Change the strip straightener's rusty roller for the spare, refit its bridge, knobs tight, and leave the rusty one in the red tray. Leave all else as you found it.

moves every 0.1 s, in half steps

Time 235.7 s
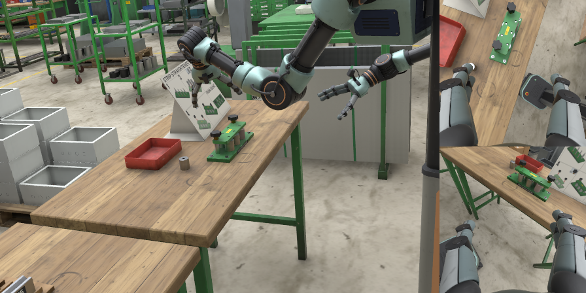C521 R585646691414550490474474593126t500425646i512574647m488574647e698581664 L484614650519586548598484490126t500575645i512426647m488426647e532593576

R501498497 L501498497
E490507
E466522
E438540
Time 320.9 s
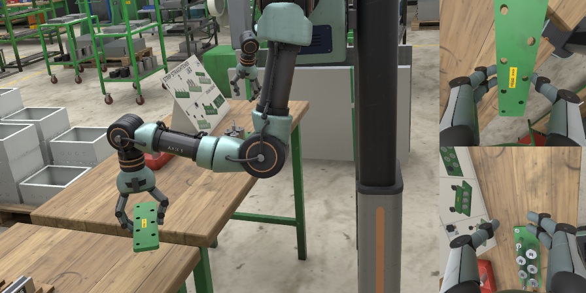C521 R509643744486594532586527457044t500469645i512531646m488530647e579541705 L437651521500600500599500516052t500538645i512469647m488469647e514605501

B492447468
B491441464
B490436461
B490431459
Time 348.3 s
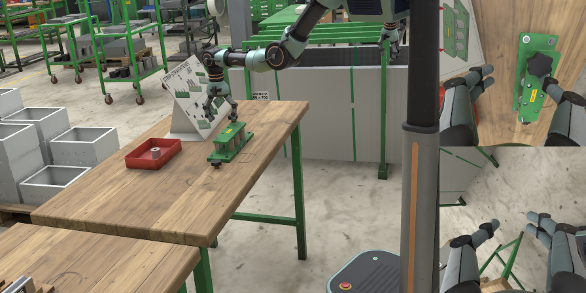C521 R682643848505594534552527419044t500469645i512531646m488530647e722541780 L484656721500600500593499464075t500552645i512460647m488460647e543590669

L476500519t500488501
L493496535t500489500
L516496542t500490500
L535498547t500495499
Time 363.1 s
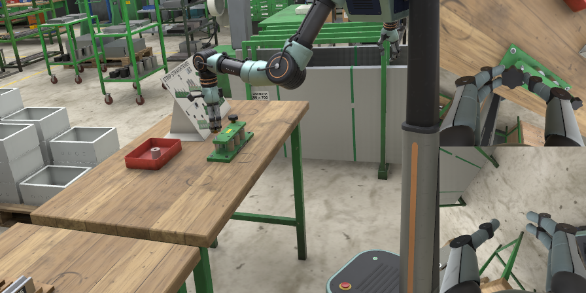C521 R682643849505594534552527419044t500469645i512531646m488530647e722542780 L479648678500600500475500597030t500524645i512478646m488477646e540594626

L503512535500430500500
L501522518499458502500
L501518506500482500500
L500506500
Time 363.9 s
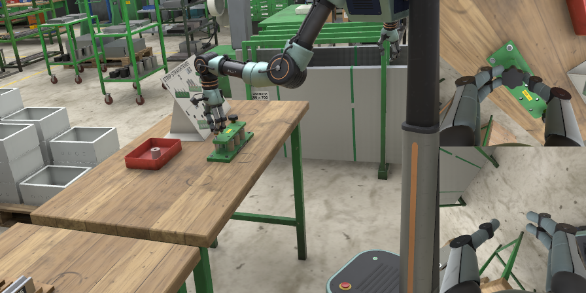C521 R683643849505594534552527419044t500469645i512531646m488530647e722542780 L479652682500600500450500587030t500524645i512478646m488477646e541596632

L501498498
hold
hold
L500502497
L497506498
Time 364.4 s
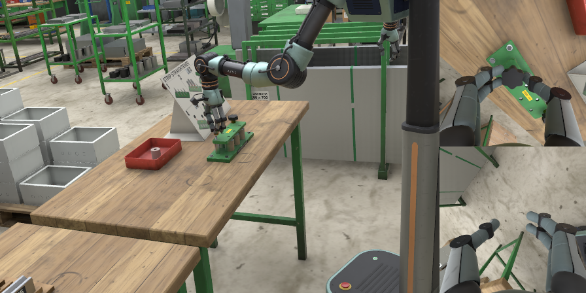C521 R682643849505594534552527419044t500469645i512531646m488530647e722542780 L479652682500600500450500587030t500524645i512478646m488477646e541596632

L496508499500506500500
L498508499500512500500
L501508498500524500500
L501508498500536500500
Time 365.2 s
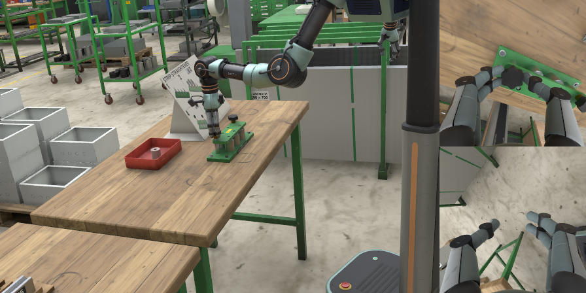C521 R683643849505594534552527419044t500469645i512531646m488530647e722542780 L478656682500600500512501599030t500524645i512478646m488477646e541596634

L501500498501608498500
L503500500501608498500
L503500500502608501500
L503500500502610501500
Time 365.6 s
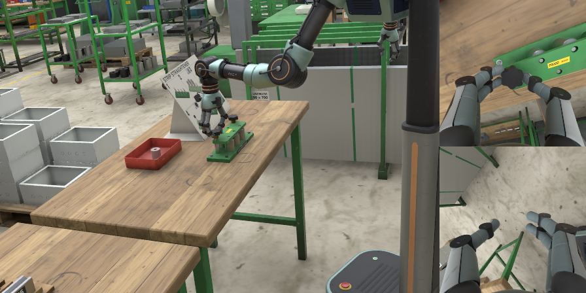C521 R682643849505594534552527419044t500469645i512531646m488530647e722542780 L479656682499600500578501562029t500524645i512478646m488476646e542596633

L504500498500610500500
L504500498501610498500
L502500497501610498500
L502500497500600500500
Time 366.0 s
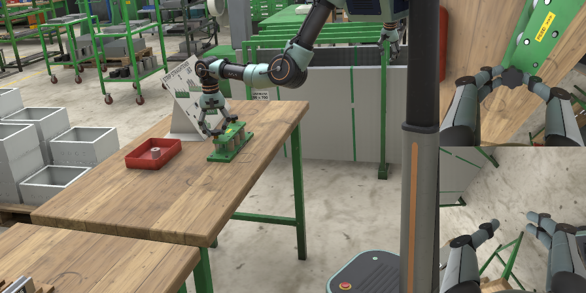C521 R682643849505594534552527419044t500469645i512531646m488530647e722542780 L479656682500600500599500490029t500524645i512478646m488476646e542596633

L502494497500568500500
L501490498
L501488498
hold
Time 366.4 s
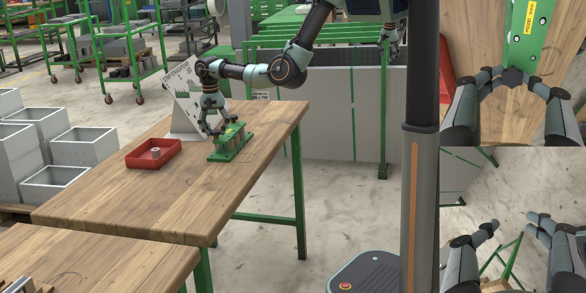C521 R682643849505594534552527419044t500469645i512531646m488530647e722542780 L479655682500600500595500470030t500524645i512477647m488476647e542596633

hold
hold
L501496498t500493498i500506498m500506498
L501498498t500501500i500501500m500501500
L501498498t500502500i500498500m500498500
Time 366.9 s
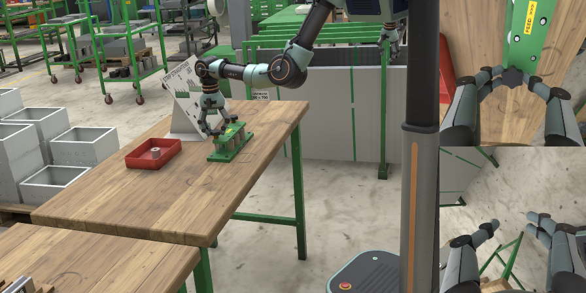C521 R682643849505594534552527419044t500469645i512531646m488530647e722541780 L479655682500600500595500470031t500525645i512477647m488476647e542596633

L498500499t500502500i500497500m500497500
L496500499t500503500i500496500m500496500
L493500500t500508500i500492500m500493500
L492500501t500516500i500485500m500487500
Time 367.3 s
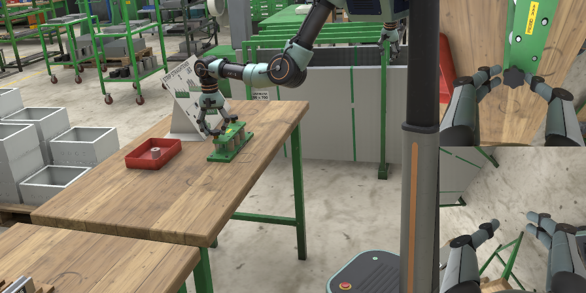C521 R683643849505594534552527419044t500469645i512531646m488530647e722542780 L478655683500600500595500470040t500529646i512472647m488471647e541596634

L490500500t500517500
L489500502t500509500
L487498500t500501500
L486498502i500499500
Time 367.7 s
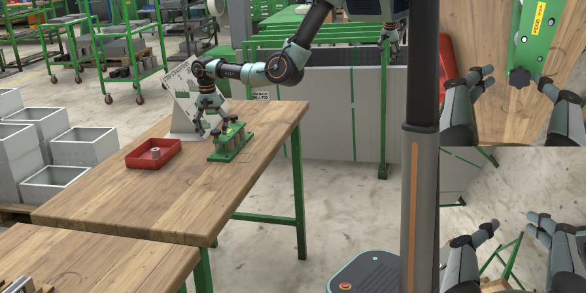C521 R682643849505594534552527419044t500469645i512531646m488530647e722542780 L475655683500600500595500470065t500543646i512460647m488461647e539595636

L480498500
L468498489
L454498478
L448500479t500492500
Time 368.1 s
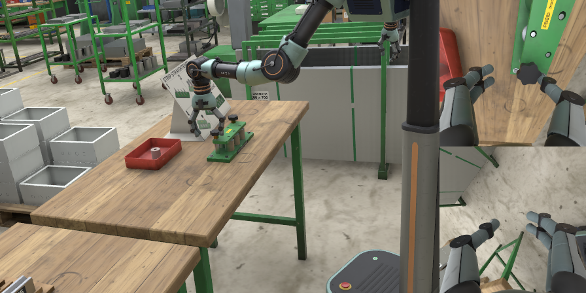C521 R683643849504594534552527419044t500469645i512531646m488530647e722542780 L471655681501600500595499470073t500551645i512460647m488461647e536592637

L452500494t500487500
L468498516t500485500
L486498535t500486499
L510498543
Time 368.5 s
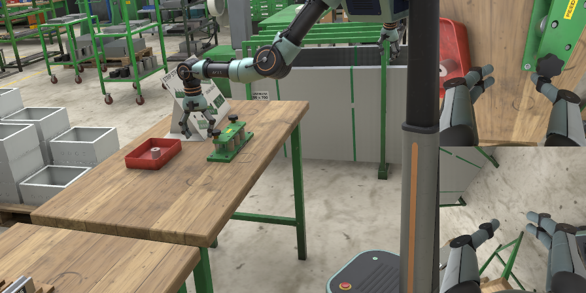C521 R682642849505594534552527419044t500469645i512531646m488530647e722542780 L463656682500600500595500470060t500537645i512460647m488461647e532589642

L531498546
L542498537t500503501
L547500521t500508501
L543502500t500511502
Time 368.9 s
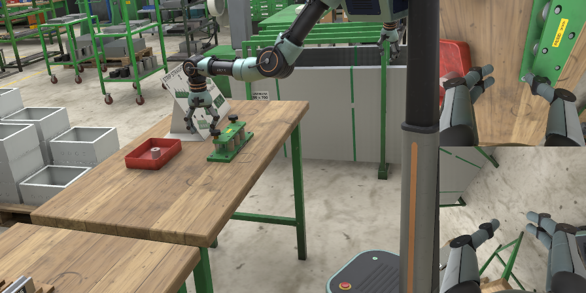C521 R682643849505594534552527419044t500469645i512531646m488530647e722541780 L469655691500600500595500470052t500529644i512460647m488461647e535592645

L532504481t500513501
L511502463t500513501
L493502450t500511501
L475502444t500506500
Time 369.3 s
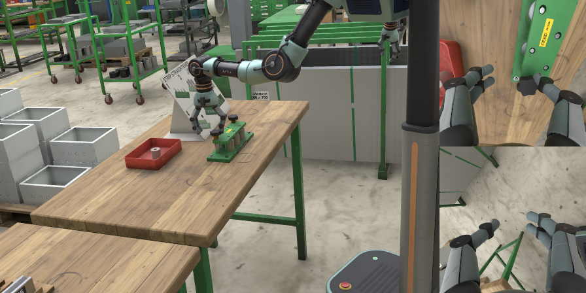C521 R683643850504594534552527419044t500469645i512531646m488530647e722541780 L473655687500600501596500471070t500548645i512460647m488461647e538594640

L460502450
L453502469t500492500
L458500493t500488501
L474498518t500487501
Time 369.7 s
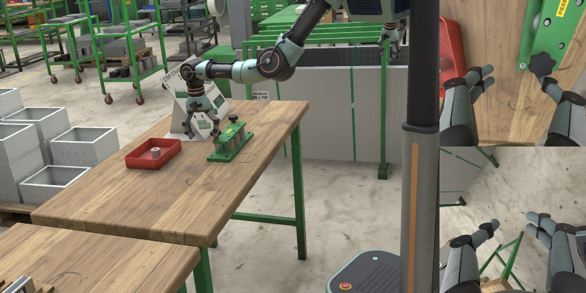C521 R682642848504594534552527419044t500469645i512531646m488530647e722542780 L467656679501600500596500470074t500551645i512460647m488461647e533590639

L491498536t500488500
L512498544t500490499
L533498550
L545500539t500503500
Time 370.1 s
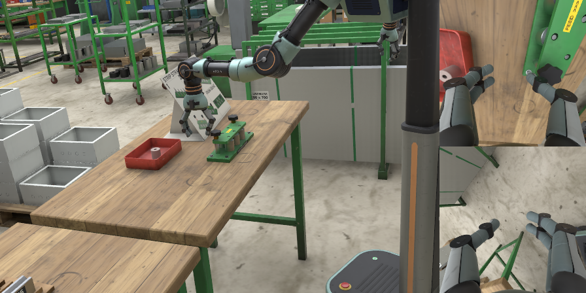C521 R682643849505594534552527419044t500469645i512531646m488530647e722542780 L464656687500600500595500469053t500530644i512460647m488461647e533590645

L550502523t500508501
L544502498t500512502
L531502478t500513502
L510502460t500512501
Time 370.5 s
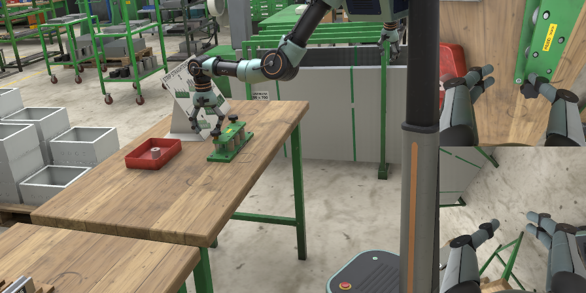C521 R683643849505594534552527419044t500469645i512531646m488530647e722541780 L473656690500600500595500470060t500537645i512460647m488461647e538594643

L492502451t500509500
L473502447t500505500
L458502453t500497500
L455500473t500492501
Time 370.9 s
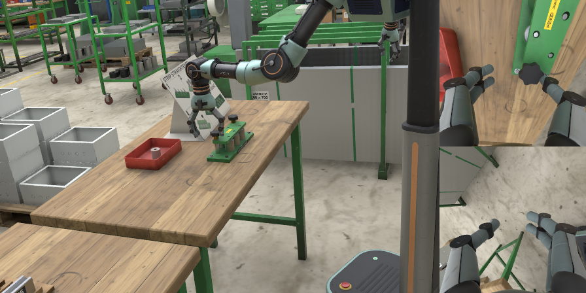C521 R683643849504594534552527419044t500469645i512531646m488530647e722542780 L470656681500600500596499471076t500554645i512460647m488461647e535592638

L459500494t500488501
L474498518t500487500
L491498536t500487500
L513498545t500490499
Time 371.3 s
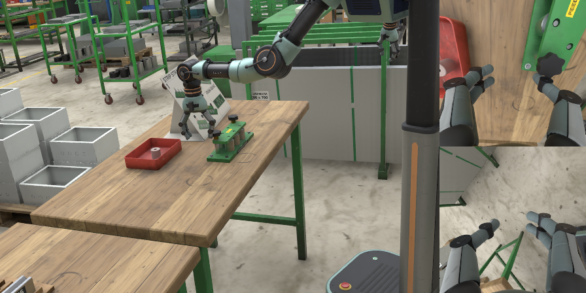C521 R682643849505594534552527419044t500469645i512531646m488530647e722542780 L463657681500600499595500470066t500543646i512460647m488461647e532589642

L533498550t500495499
L545500539t500503500
L550502523t500508501
L544502498t500511502
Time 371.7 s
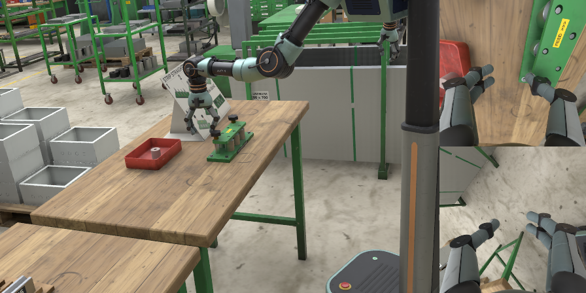C521 R682643849505594534552527419044t500469645i512531646m488530647e722542780 L468656690500600500595500470052t500530644i512460647m488461647e535592646

L530502477t500513502
L509502459t500512501
L490502450t500510500
L471504446
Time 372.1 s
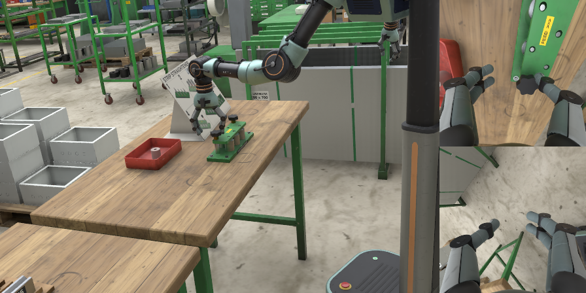C521 R683643849504594534552527419044t500469645i512531646m488530647e722541780 L473656687500600500596500471071t500549646i512460647m488461647e537594640

L458502453t500497500
L455500473t500491501
L460500497t500487501
L474500521t500487500
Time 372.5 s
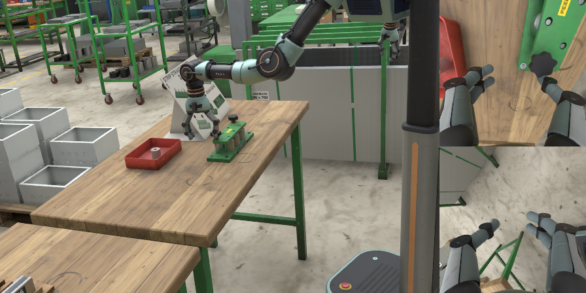C521 R682642848505594534552527419044t500469645i512531646m488530647e722542780 L465657680501600500595499470072t500549646i512460647m488461647e533590639

L493498535t500487500
L516496545t500491499
L534498548
L547500538t500504500
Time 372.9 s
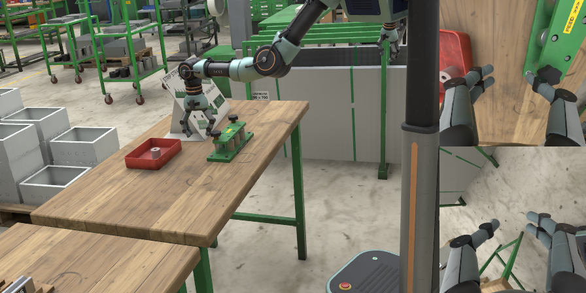C521 R682643849505594534552527419044t500469645i512531646m488530647e722542780 L465656687500600500595500469053t500530644i512460647m488461647e533590645

L550502520t500509501
L542502497t500512502
L531502478t500513502
L526502479t500511501
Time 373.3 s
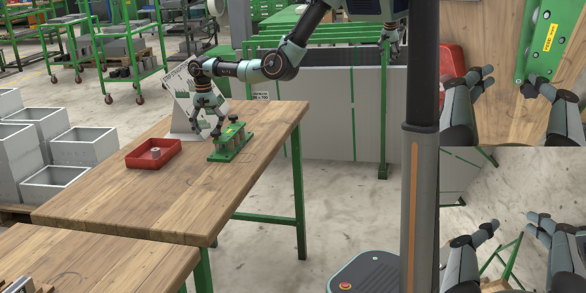C521 R683643849505594534552527419044t500469645i512531646m488530647e722541780 L473656690500600500595500470060t500537645i512460647m488461647e538594643

L528502486t500509500
L527502470t500506500
L525500451t500499500
L515500456t500496500
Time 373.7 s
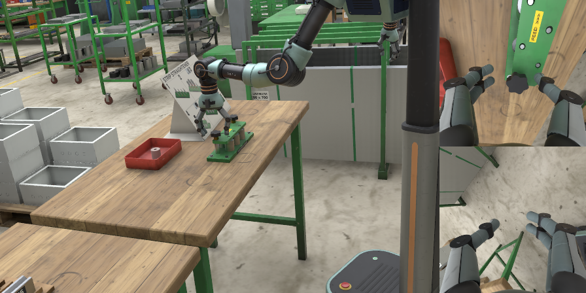C521 R682643849505594534552527419044t500469645i512531646m488530647e722542780 L478657684500600500595500470068t500545646i512460647m488461647e541596636

hold
hold
L500498500
hold
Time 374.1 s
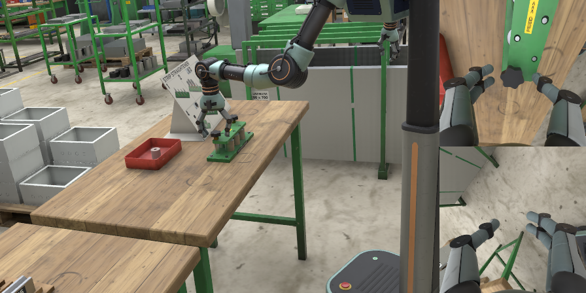C521 R683643849505594534552527419044t500469645i512531646m488530647e722542780 L479657682500600500595500470064t500542646i512460647m488461647e542596633

Lt500496500i500504500m500504500
L501498496500502500500t500495500i500505500m500505500
Lt500495500i500505500m500505500
L500498497500504500500t500495500i500505500m500505500
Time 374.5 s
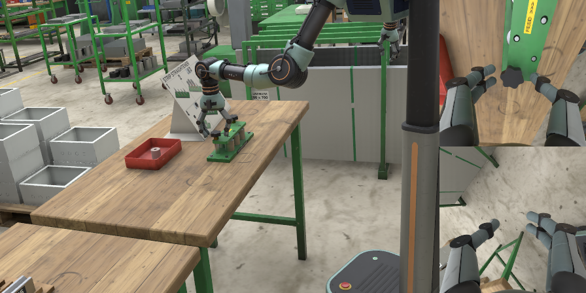C521 R683643849505594534552527419044t500469645i512531646m488530647e722542780 L479657682500600500595500469056t500537646i512464647m488464647e542596633

Lt500495500i500505500m500505500
L500500497500502500500t500495500i500505500m500505500
L501500498500502500500t500495500i500506500m500505500
L501498498500504500500t500495500i500506500m500505500
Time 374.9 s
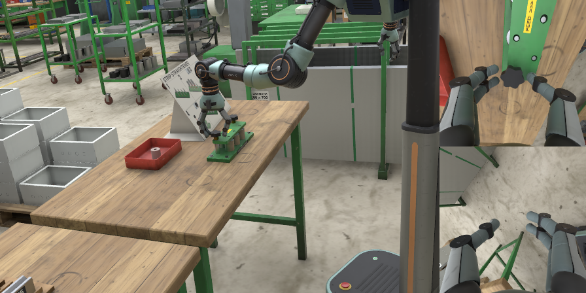C521 R682643849505594534552527419044t500469645i512531646m488530647e722542780 L479657682500600500595500468047t500532646i512469647m488469647e542596633

Lt500495500i500506500m500506500
L500498497500502500500t500495500i500506500m500506500
L500500497500502500500t500495500i500506500m500506500
Lt500499500i500506500m500506500
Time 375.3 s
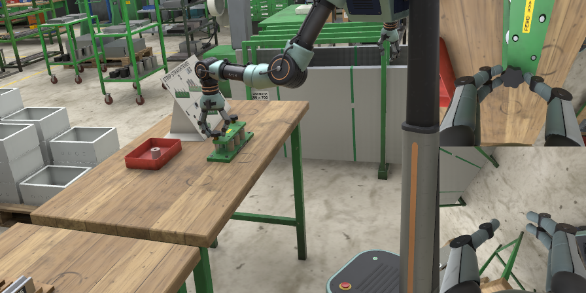C521 R683643849505594534552527419044t500469645i512531646m488530647e722542780 L479657682500600500594500466034t500527646i512476647m488476647e542596634

L500498497502508501500i500506500m500506500
L500498497500534500500t500492498i500505498m500505498
L502500497500560500500t500480493i500513495m500512495
L501500498500574500500t500469487i500521491m500520492
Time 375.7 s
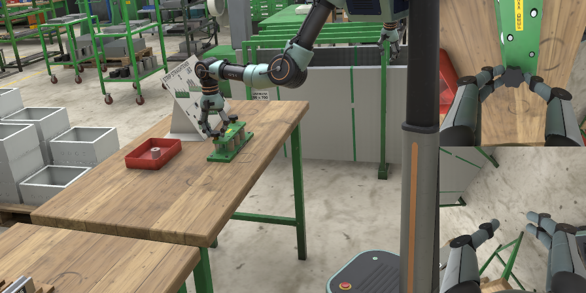C521 R682643849505594534552527419044t500469645i512531646m488530647e722542780 L479657682500600499587500452031t500527646i512479647m488479647e542596634

L501498498500580500500t500475490i500518493m500517494
L501498498500580500500t500475490m500518494
L500498500501580498500t500473488i500521492m500520492
L500498500501578498500t500470486i500523491m500522491
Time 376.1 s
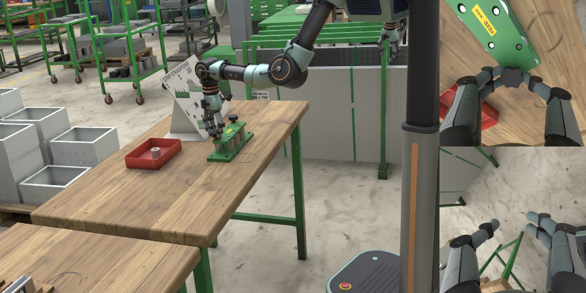C521 R682643849505594534552527419044t500469645i512531646m488530647e722542780 L479657682500600500543500410028t500525645i512479646m488479646e542596633

L501498498500576500500
L501496498502560501500
L501496498500542500500
L501498498500482500500
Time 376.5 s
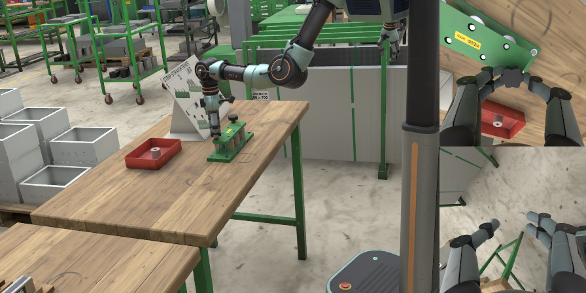C521 R682643849505594534552527419044t500469645i512531646m488530647e722542780 L479657682500600500506500400028t500524645i512479647m488479646e542596633

hold
hold
hold
hold
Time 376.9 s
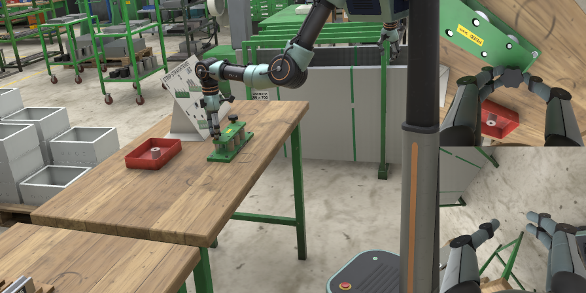C521 R682643849505594534552527419044t500469645i512531646m488530647e722542780 L479657682500600500516500401028t500524645i512479646m488479646e542596633

L501498498500498500500t500484494i500512496m500511496
L501498498500496500500t500499500i500501500m500501500
Lt500501500i500499500m500499500
L501498498500496500500t500502500i500497500m500498500
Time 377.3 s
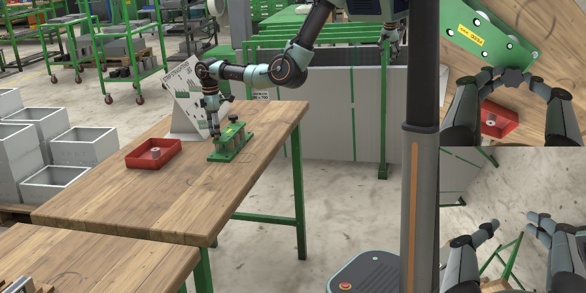C521 R683643849505594534552527419044t500469645i512531646m488530647e722542780 L479657682500600500517500401032t500527645i512478647m488478646e542596633

L501498498500494500500t500503500i500496500m500497500
Lt500507500i500490500m500491500
L500496497500496500500t500518500i500483500m500482500
L500494497t500516500i500483500m500482500
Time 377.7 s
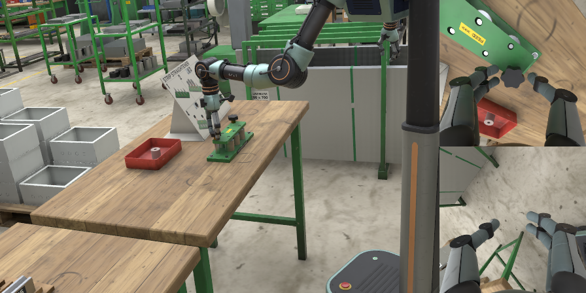C521 R683643849505594534552527419044t500469645i512531646m488530647e722542780 L479657682500600500520500402048t500534646i512469647m488469647e542596633

L500482497500500500500t500510500m500488500
L504468495500502500500
L519448482501506506500m500498500
L538436466503506512500
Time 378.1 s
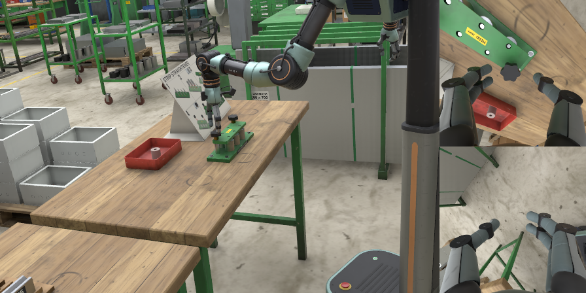C521 R682643849505594534552527419044t500469645i512531646m488530647e722542780 L481649680497600500518501402069t500544646i512457647m488458647e542596630

L561444446506504522500
L578460433508502526500
L586470430508500526500
L581474433508500526500
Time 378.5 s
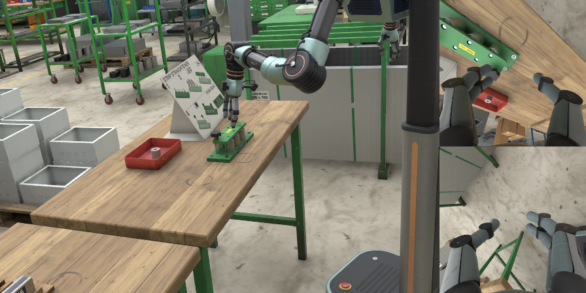C521 R683643849505594534552527419044t500469645i512531646m488530647e722542780 L496640668478598505516508402070t500544646i512457647m488457647e550590601

L573476443508500523500
L558482456507500518500
L540486470504500511500
L521494486
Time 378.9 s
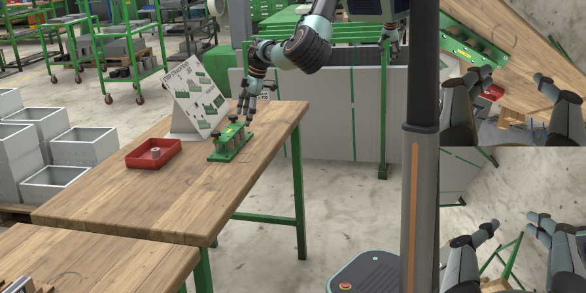C521 R683643849505594534552527419044t500469645i512531646m488530647e722542780 L507637660467594509514514402070t500544646i512457647m488457647e549570580

L506498495
hold
L500500497500502500500
hold
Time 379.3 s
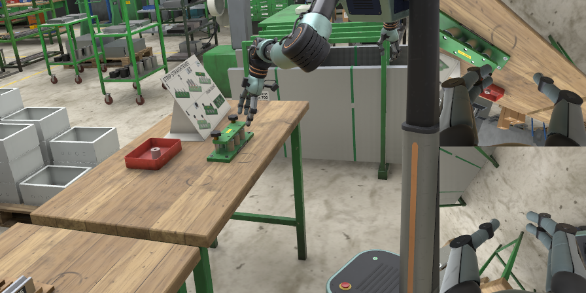C521 R683643849505594534552527419044t500469645i512531646m488530647e722542780 L507637660467594509514514402070t500544646i512457647m488457647e548569579

hold
hold
hold
hold
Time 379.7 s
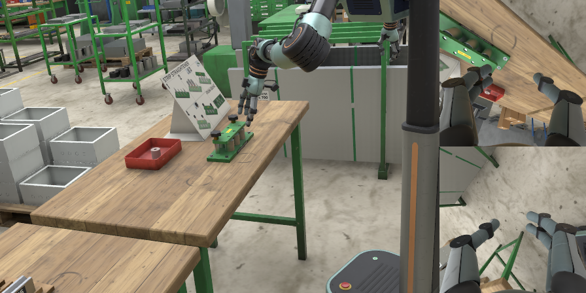C521 R683643849505594534552527419044t500469645i512531646m488530647e722542780 L507637660467594509513514402070t500544646i512457647m488457647e548569579

hold
hold
hold
hold
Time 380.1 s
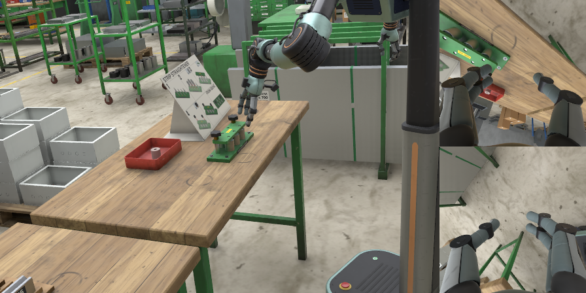C521 R683643849505594534552527419044t500469645i512531646m488530647e722542780 L507637660467594509513514402070t500544646i512457647m488457647e548569579

done
